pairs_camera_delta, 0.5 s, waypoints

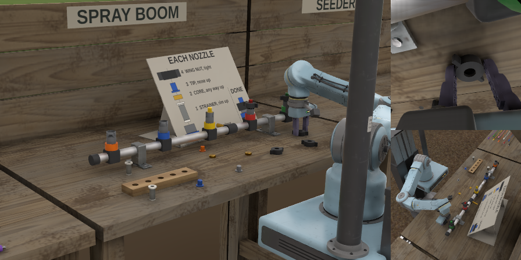R 343 6 2008, 0 96 26, 77 -17 62, 36. Base. Camera 1375, 1 -96 -27

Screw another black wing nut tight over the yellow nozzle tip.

position x=-2 y=-12 z=-4 rotation rx=+0.1 ry=+0.0 rz=+0.0 grip=-9 | base forward=+0 left=+0 turn_left=+0.0
